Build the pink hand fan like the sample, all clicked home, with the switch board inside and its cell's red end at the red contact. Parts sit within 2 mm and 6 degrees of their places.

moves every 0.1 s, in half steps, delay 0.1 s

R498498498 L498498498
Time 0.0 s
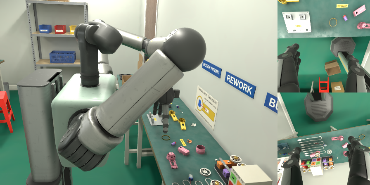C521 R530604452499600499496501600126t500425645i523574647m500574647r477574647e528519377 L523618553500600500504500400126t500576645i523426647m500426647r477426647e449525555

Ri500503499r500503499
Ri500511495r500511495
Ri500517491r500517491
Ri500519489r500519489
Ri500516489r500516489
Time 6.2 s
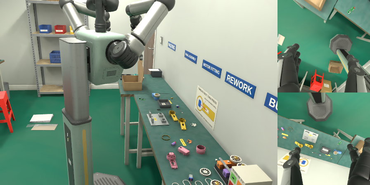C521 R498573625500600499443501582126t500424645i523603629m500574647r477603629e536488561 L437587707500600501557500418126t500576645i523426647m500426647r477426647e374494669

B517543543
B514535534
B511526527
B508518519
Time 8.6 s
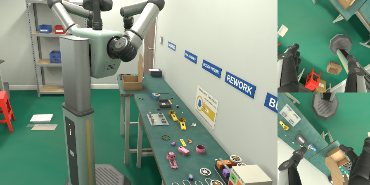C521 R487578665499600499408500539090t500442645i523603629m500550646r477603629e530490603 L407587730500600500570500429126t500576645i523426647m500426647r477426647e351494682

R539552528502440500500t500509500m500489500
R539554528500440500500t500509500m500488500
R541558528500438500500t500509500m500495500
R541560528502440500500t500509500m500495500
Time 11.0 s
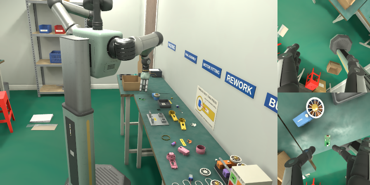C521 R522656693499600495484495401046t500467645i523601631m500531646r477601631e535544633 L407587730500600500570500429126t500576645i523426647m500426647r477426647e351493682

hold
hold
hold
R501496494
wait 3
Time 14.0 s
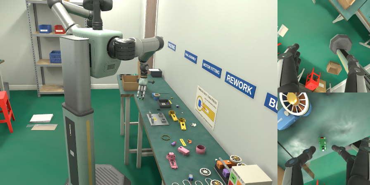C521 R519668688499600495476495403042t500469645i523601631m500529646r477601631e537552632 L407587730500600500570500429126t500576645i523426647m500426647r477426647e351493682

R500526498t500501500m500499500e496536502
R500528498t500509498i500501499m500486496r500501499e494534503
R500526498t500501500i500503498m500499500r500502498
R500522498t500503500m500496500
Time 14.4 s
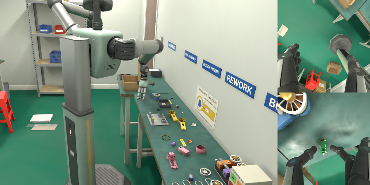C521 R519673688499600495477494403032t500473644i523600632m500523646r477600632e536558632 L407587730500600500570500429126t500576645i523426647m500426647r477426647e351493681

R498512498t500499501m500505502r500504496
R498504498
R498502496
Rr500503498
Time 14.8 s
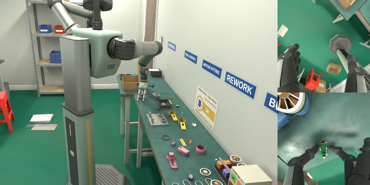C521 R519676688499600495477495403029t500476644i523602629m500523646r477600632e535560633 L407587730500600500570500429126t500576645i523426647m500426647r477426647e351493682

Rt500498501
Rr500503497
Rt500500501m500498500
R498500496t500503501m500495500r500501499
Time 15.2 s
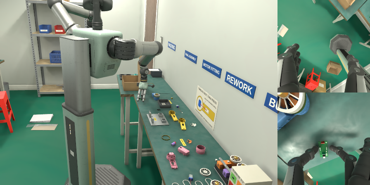C521 R519676688499600495477495403031t500475644i523603629m500524647r477602630e535560632 L407587730500600500570500429126t500576645i523426647m500426647r477426647e351493682

R498498496t500504501
Rt500504500m500495500
Rt500505500m500495500
Rt500506500m500495500
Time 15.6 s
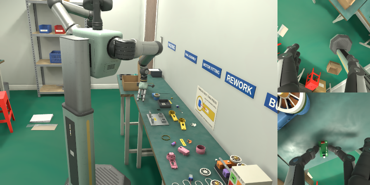C521 R519676688499600495477495403024t500478645i523603629m500519647r477603629e535560632 L407587730500600500570500429126t500576645i523426647m500426647r477426647e351493682

Rm500495500
Rt500503500m500495500
Rt500503499i500499501m500495498r500499501
Rt500506497i500495504m500491496r500495504
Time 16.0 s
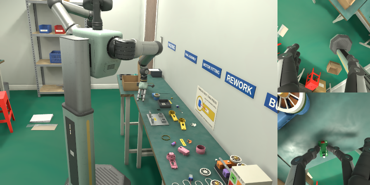C521 R519676688499600495477495403017t500481646i523603629m500515647r477603629e535560632 L407587730500600500570500429126t500576645i523426647m500426647r477426647e351493682

Rt500509496i500494505m500487494r500494505
Ri500494505r500494505
Rt500509497i500494505r500494505
Ri500494505r500494505
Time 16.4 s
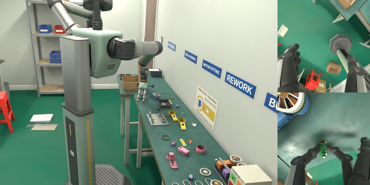C521 R519676688499600495477495403015t500482645i523597634m500514646r477597634e535560632 L407587730500600500570500429126t500576645i523426647m500426647r477426647e351493682

Ri500493505r500493505
R500496498i500493504r500493504
R500490496
R503480492i500494503m500487495r500494504
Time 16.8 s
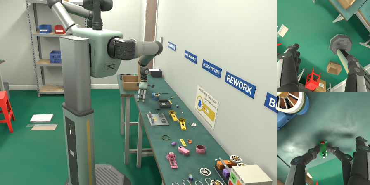C521 R519676688499600495477495403015t500482645i523588640m500514646r477588640e535560633 L407587730500600500570500429126t500576645i523426647m500426647r477426647e351493682

R510472481500504500500i500493504r500493504
R525472456500508502500
R541478432500512502500i500494503r500498501
R554484409500516500500r500498501
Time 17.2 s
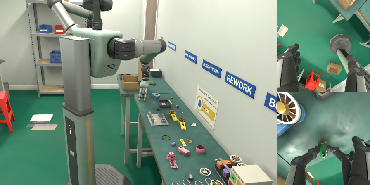C521 R522671682498600495473494404015t500482645i523581644m500514646r477581644e541556628 L407587730500600500570500429126t500576645i523426647m500426647r477426647e351493682

R561484396500518500500
R562486390500518500500
R564488384500520500500e567478398
R560490386500520500500e555476399
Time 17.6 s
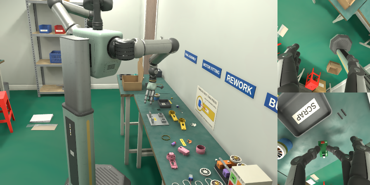C521 R536668659498600495460495409015t500482645i523578645m500514646r477580644e558551610 L407587729500600500570500429126t500576645i523426647m500426647r477426647e351493682

R559490381500520500500e553496381
R557490381500520502500e543510372
R555494377500522502500e535518361
R549494378500522500500e520516363
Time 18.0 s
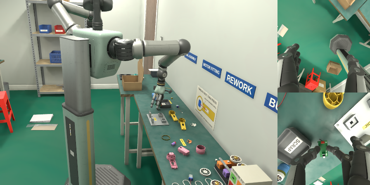C521 R550666634497600496446495416015t500482645i523578645m500514646r477580644e570549583 L407587730500600500570500429126t500576645i523426647m500426647r477426647e351494681

R545494378498520500500
R541494378500520500500e496514365
R537492373500522500500e483516357
R531494371500522500500
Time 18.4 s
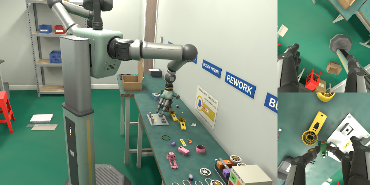C521 R560664607496600497433495426015t500482645i523578645m500514646r477580644e573552552 L407587730500600500570500429126t500576645i523426647m500426647r477426647e351494682

R526494370500522500500
R520496367498522500500
R511496372500522500500
R506496368500522500500
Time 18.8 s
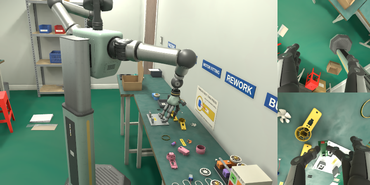C521 R566663579496600498422495438015t500482645i523578645m500514646r477580644e564554521 L407587729500600500570500429126t500576645i523426647m500426647r477426647e351494682

R501496369498520500500
R495496369498522500500
R491498372500522498500
R485498372500520498500
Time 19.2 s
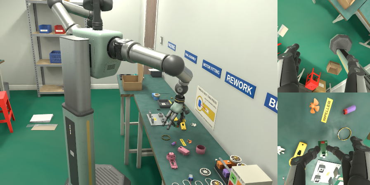C521 R567662551495600499412495452015t500482645i523578645m500514646r477580644e544557496 L407587729500600501570500429126t500576645i523426647m500426647r477426647e351494682

R482498367500520500500
R477498371500520500500
R475498375498522500500e402494460
R471498374498522500500e403498468
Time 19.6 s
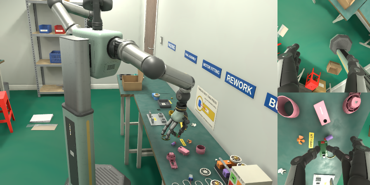C521 R563662522496600500406496466015t500482645i523578645m500514646r477580644e520556481 L407587729500600501570500429126t500576645i523426647m500426647r477426647e351494682

R469500372500520500500e412496477
R467500374500520500500e423488484
R468502384498518500500e441488490
R469504394498516500500e450490495
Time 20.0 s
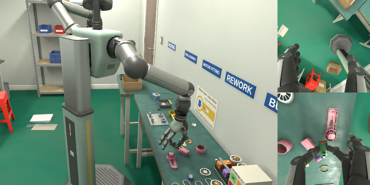C521 R557662494496600500402496482015t500482645i523578645m500514646r477580644e501555475 L407587729500600501570500429126t500576645i523426647m500426647r477426647e351493682

R475502415500514500500e466494497
R481504434500512500500e476498500
R487506454498508500500e488502499
R492504477e496500500
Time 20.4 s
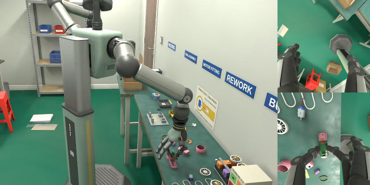C521 R552663477496600501400496491015t500482645i523578645m500514646r477580644e493554474 L407587729500600501570500429126t500576645i523426647m500426647r477426647e351493682

R497502492e500500500
Re500500500
hold
hold
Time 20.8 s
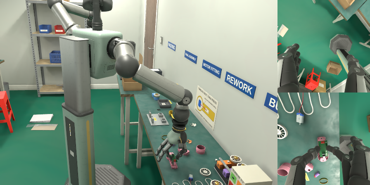C521 R552664474496600500400496492015t500482645i523578645m500514646r477580644e492554474 L407587729500600500570500429126t500576645i523426647m500426647r477426647e351494682

hold
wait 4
R500500504
hold
hold
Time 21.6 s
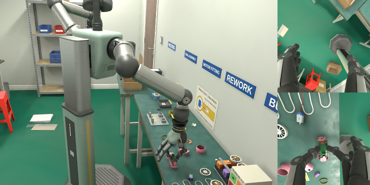C521 R552664475496600500400496492015t500482645i523578645m500514646r477580644e492554474 L407587729500600501570500429126t500576645i523426647m500426647r477426647e351494682

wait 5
R500502502
R502506502
R504512502500502500500
R504518502
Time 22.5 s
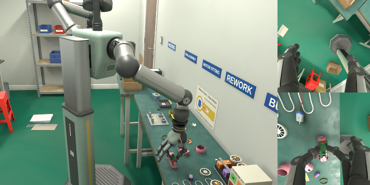C521 R552665475496600500400496492015t500482645i523578645m500514646r477580644e493554474 L407587729500600501570500429126t500576645i523426647m500426647r477426647e351494682

R502522502
R500524500500500502500
R500524500
R500520502
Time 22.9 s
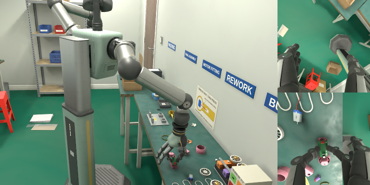C521 R553670475495600500400495493015t500482645i523578645m500514646r477580644e496557474 L407587729500600501570500429126t500576645i523426647m500426647r477426647e351494682

R498514500
R498508500
hold
hold
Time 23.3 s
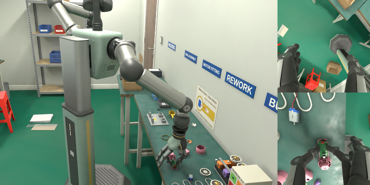C521 R553673475495600500400495493015t500482645i523578645m500514646r477580644e497558474 L407587729500600501570500429126t500576645i523426647m500426647r477426647e351494682

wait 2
Rt500504499m500493498
R500498500t500499500m500499500
Rm500501500
hold
Rt500499500m500501500
hold
R498496502t500495500i500502499m500505500r500501499
R498492502t500492500i500513493m500510500r500512493
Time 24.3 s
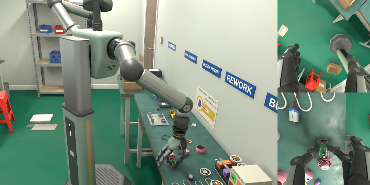C521 R553673475495600500400495493019t500479645i523578645m500516647r477580644e497558474 L407587729500600501570500429126t500576645i523426647m500426647r477426647e351494682

R498488500t500489500i500514492m500512500r500516490
R500482500t500490500i500514492m500511500r500515491
R500480500t500494500i500513491r500511491
R498482500i500510492r500508494e492498499
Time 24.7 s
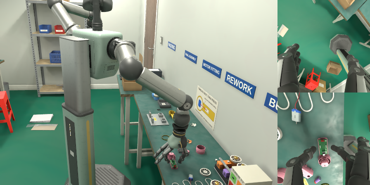C521 R553670476495600500400495493042t500469645i523594636m500529647r477596635e496556474 L407587729500600501570500429126t500576645i523426647m500426647r477426647e351494682

R498488500
R500494500r500503497
Ri500502498r500501499
hold
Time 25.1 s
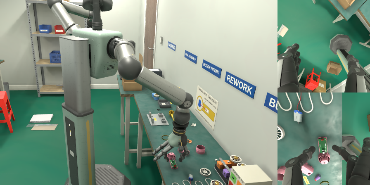C521 R553668475495600500400495493046t500468645i523601630m500531647r477602630e495556474 L407587729500600501570500429126t500576645i523426647m500426647r477426647e351494682

hold
R498496500
R498492502
R500482504500502500500
R501474510500506500500
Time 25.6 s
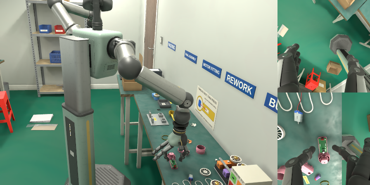C521 R553667475495600500400495493046t500468645i523602629m500531647r477603629e495555474 L407587729500600501570500429126t500576645i523426647m500426647r477426647e351494682

R503474530500516500500
R507480551500528500500
R511488566500536500500e512498501
R512492576500542500500e518498502
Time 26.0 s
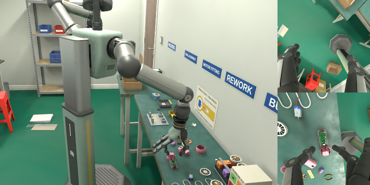C521 R553663482495600501400495505046t500468645i523602629m500531647r477603629e494554474 L407587729500600501570500429126t500576645i523426647m500426647r477426647e351494682

R511496584500544500500
R511500586500546500500
R511502584500546500500
R512504580502546500500e540500506
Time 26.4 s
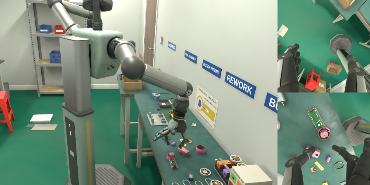C521 R556662500495600502407495537046t500467645i523602629m500531647r477603629e499556475 L407587729500600501570500429126t500576645i523426647m500426647r477426647e351494682

R509508569502540500500
R506512561502534502500
R506514543500524500500
R503514528500516500500
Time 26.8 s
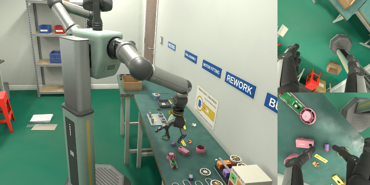C521 R558664515496600504423494564046t500467645i523602629m500531647r477603629e508557476 L407587729500600501570500429126t500576645i523426647m500426647r477426647e351494682

R501510514
R500506504
hold
hold
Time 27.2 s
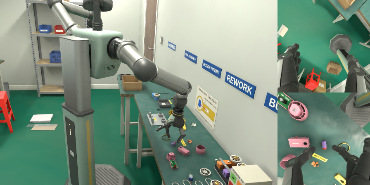C521 R558666519496600504428494569046t500467645i523602629m500531647r477603629e511558477 L407587729500600501570500429126t500576645i523426647m500426647r477426647e351494682

hold
hold
R498500498500502500500
hold
hold
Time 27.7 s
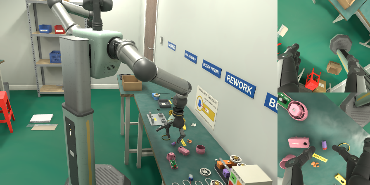C521 R558667519496600504428494569046t500467645i523602629m500531647r477603629e511558477 L407587729500600501570500429126t500576645i523426647m500426647r477426647e351494682

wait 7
R498498500
hold
hold
R498500500502500498500t500502500m500498500
R496504500504498496500t500505500m500494500
R496512502507498491500t500505500
R494518501511500487500t500505500m500494500
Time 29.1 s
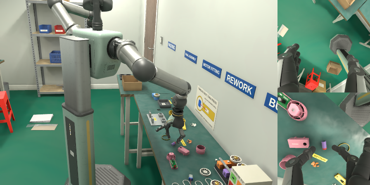C521 R558667519497600505428494569043t500469645i523602629m500529647r477603629e509559477 L407587729500600501570500429126t500576645i523426647m500426647r477426647e351494682

R494524501511500489500t500505500m500495500e462516494
R496530500507498493500t500505499i500499501m500493498r500499501e480516498
R498528500t500516495i500496504m500477491r500495504e498514502
R500522500t500501500i500501500m500499500r500501500e504512502
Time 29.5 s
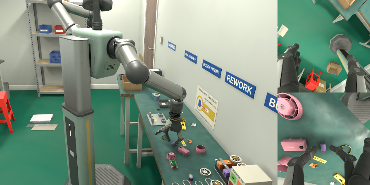C521 R557672520504599512427495568030t500475645i523602629m500522646r477602629e503561476 L407587729500600501570500429126t500576645i523426647m500426647r477426647e351493682

R500514500t500498501i500501499m500506502
Rt500495502m500512504
R498502500t500496502i500502498r500501499
Rt500495502m500502501
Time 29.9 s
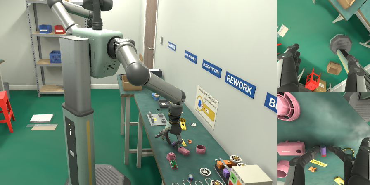C521 R557675520504599512427495568023t500480644i523600631m500520646r477602629e503563476 L407587729500600501570500429126t500576645i523426647m500426647r477426647e351493682

hold
Rt500494502
Rt500498502i500502498m500498500
R500502500t500503501m500495500
R500500500m500494500
R500500500t500504501m500494500
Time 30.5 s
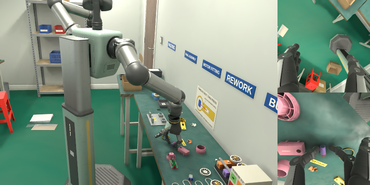C521 R557675520505599512427495568023t500480645i523600631m500520647r477602629e503563476 L407587729500600501570500429126t500576645i523426647m500426647r477426647e351493682

Rt500505500m500494500
Rt500505500m500494500
Rt500506500m500494500
Rt500503499m500495498
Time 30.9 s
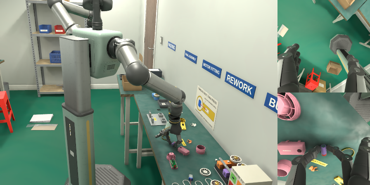C521 R558675520505599512427495568013t500483645i523600632m500514647r477602629e503563476 L407587729500600501570500429126t500576645i523426647m500426647r477426647e351493682

Rt500507497i500500499m500488495r500497503
Rt500512495i500497503m500482491r500494505
Rt500513494i500494504m500481491r500494505
Rt500514494i500494504m500481491r500494505
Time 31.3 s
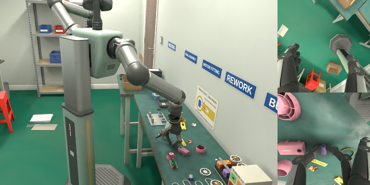C521 R558675520505599512427495568010t500484645i523598634m500512647r477600631e503563476 L407587729500600501570500429126t500576645i523426647m500426647r477426647e351493682

Ri500493505r500494505
Rt500513495i500493504r500493505
Ri500493504r500493504
R498496500i500493504r500493504
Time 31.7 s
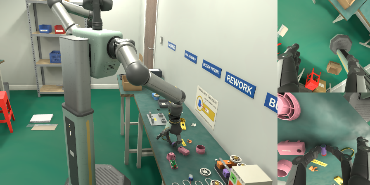C521 R558675520505599512427495568009t500485645i523590639m500512646r477593637e503563476 L407587729500600501570500429126t500576645i523426647m500426647r477426647e351493682

R498492500i500493504r500493504
R498480498500504500500i500494503r500493504
R496468496500508500500r500493504
R495466485500522500500
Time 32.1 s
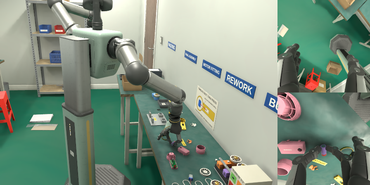C521 R558673520505599512427495569009t500485645i523581644m500512646r477584642e503562476 L407587729500600501570500429126t500576645i523426647m500426647r477426647e351493682

R495468475502538500500i500498501r500497501e460496494
R493474467502552500500e452504495
R492480461500562500500
R492484457500566500500r500499500e472476497
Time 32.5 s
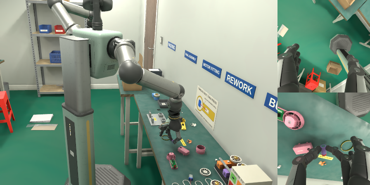C521 R557667515508599511448494585009t500485645i523578645m500512646r477579645e494561474 L407587729500600501570500429126t500576645i523426647m500426647r477426647e351494682

R493488455500570500500e488452497
R495490455500570500500e494452497
R494492459500568500500e494464499 Le500502500
R494492457498570498500e500466500
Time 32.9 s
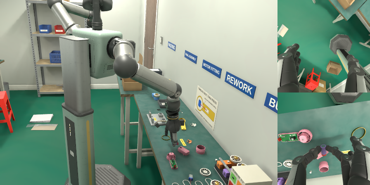C521 R556664505512599506498494600009t500485645i523578645m500512646r477578645e490553474 L407587729500600501570500429126t500576645i523426647m500426647r477426647e351494682

R494494457498570498500e498470502
R494496457500568500500e502474502 Le500502498
R494496457500570500500e498490500
R494498457500570500500e494500499
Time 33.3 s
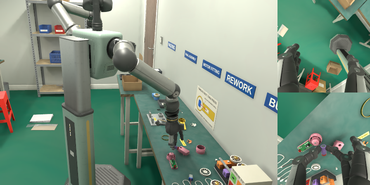C521 R555663496514599498549495587009t500485645i523578645m500512646r477578645e490547474 L407587729500600500570500429126t500576645i523426647m500426647r477426647e351494682

R492504457500570500500e504498500
R494502459500568500500e512490501
R494502459500566500500
R496506465500558500500
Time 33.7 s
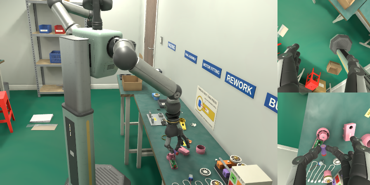C521 R554663486511599492586495550009t500485645i523578645m500512646r477578645e491545474 L407587729500600501570500429126t500576645i523426647m500426647r477426647e351493682

R495506469498548500500
R497506476498538500500
R497506486500526500500
R499506494500514500500
